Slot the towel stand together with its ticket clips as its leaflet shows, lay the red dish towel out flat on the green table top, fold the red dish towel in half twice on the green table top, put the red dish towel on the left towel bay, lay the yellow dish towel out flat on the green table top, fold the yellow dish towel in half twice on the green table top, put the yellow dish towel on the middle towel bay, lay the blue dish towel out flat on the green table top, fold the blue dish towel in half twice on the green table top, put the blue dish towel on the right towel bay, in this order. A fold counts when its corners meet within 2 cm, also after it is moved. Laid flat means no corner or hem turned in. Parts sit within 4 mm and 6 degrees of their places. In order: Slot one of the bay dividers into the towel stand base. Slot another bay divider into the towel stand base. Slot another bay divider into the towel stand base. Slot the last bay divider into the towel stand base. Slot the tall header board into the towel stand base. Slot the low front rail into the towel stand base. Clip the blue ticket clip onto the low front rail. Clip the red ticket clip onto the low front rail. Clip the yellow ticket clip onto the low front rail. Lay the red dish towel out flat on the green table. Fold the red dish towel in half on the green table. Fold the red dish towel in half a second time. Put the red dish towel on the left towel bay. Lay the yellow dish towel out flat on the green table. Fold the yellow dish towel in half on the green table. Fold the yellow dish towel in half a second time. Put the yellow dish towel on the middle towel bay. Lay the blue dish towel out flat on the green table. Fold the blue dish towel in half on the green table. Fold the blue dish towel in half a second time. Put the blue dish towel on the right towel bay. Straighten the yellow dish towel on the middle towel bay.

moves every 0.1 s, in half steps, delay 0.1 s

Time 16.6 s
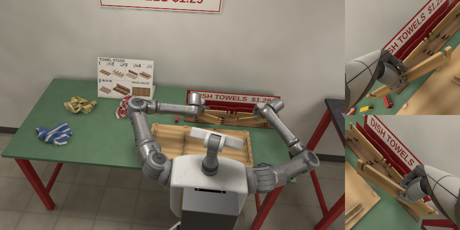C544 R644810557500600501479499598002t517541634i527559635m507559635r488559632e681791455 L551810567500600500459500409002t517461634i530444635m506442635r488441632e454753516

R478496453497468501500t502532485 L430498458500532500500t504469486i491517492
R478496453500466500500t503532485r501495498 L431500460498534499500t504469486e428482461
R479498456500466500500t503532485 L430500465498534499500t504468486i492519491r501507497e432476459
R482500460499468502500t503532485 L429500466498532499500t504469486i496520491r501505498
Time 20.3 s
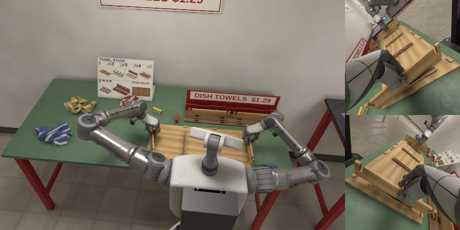C544 R625821516500600500401500511002t517540634i524559635m506559635r489558631e688791441 L476822532500600500401500511002t517459634i521440636m506442635r489445631e403742472

R501500498t506532485i500482492 L500500500499506497500t498471487
R499502497503504499500t505532485r500499499 L500500500498508496500t498471487
R498504499503504499500t505532485 L501502498496512495500t498471487
R498502499503504499500t505532485 L499502497497514494500t497471487
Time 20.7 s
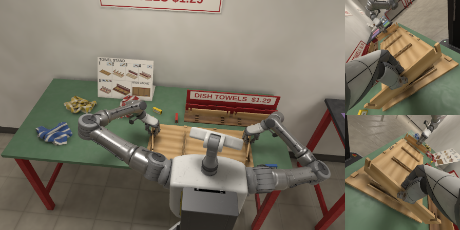C544 R625822516500600501401500513002t517541634i520560635m506559635r489556630e688792440 L476822533503600498401503516002t517459634i521440636m506442635r489445631e404743473

R498502499503504499500t505531485 L498504499499514495500t497471487
R499502497503506499500t504531485 L498502499499514495500t497471487
R499502497t504531486 L499500497498512496500t497471487
R499502497502502501500t504531486 L501500498497508498500t497471487
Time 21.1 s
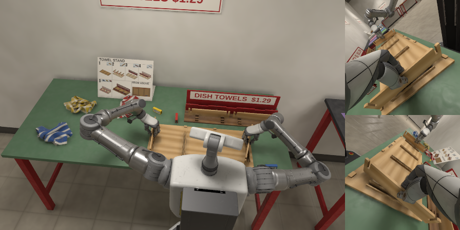C544 R625823516501600502401500517002t517541634i520560635m506559635r489556630e688792439 L476823532507600496404508526002t517459634i521440636m506442635r489445631e405746475

Rt504531486 L500500500498504499500t496471487
Rt503531486 Lt496471487
Rt503531486 Lt496471487
Rt503531485i501480491r499499499 Lt496471487
